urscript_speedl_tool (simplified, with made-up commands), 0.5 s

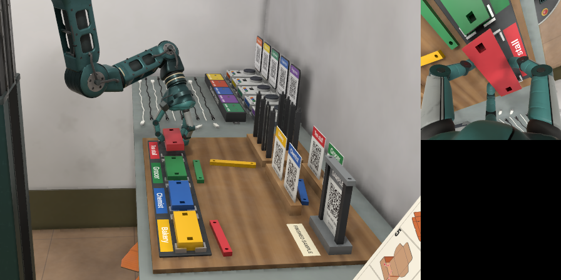R -68 567 1470, 1 100 0, -62 1 79, 62, tips 0 -38 152, 38 22 152, -31 18 151. Base. Camera 633, 2 36 93, 100 -5 0

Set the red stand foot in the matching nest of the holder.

speedl(in_tool([-0.003, 0.025, 0.025, 0.00, 0.00, 0.00]), a=5)
rq_move(174)
set_thumb([0.000, 0.000, 0.000])
set_index([0.000, 0.000, 0.000])
set_middle([0.000, 0.000, 0.000])
set_base([0.000, 0.000, 0.000])
